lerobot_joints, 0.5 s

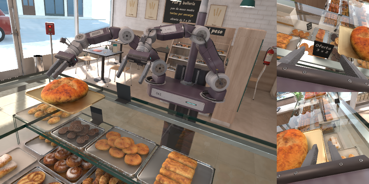R joints 49 44 66 60 45 -84, 584 -547 57, 82 -1 -57, -1 -100 0, 33. L joints -60 28 76 -46 60 80, 451 -172 104, 71 2 -71, 3 -100 0, 110. Torso joints 926. Camera 1183 241 400, -82 -40 -40, -48 87 10
{"right_j1.pos": 49.1, "right_j2.pos": 44.2, "right_j3.pos": 65.9, "right_j4.pos": 60.2, "right_j5.pos": 45.1, "right_j6.pos": -84.0, "right_grip.pos": 30, "left_j1.pos": -60.3, "left_j2.pos": 27.9, "left_j3.pos": 76.2, "left_j4.pos": -45.8, "left_j5.pos": 60.1, "left_j6.pos": 80.1, "left_grip.pos": 100, "t1.pos": 926.2}

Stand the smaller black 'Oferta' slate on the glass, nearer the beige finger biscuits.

{"right_j1.pos": 46.0, "right_j2.pos": 52.3, "right_j3.pos": 54.2, "right_j4.pos": 59.1, "right_j5.pos": 44.5, "right_j6.pos": -79.9, "right_grip.pos": 30, "left_j1.pos": -56.2, "left_j2.pos": 30.2, "left_j3.pos": 78.7, "left_j4.pos": -47.1, "left_j5.pos": 52.6, "left_j6.pos": 79.3, "left_grip.pos": 100, "t1.pos": 926.2}
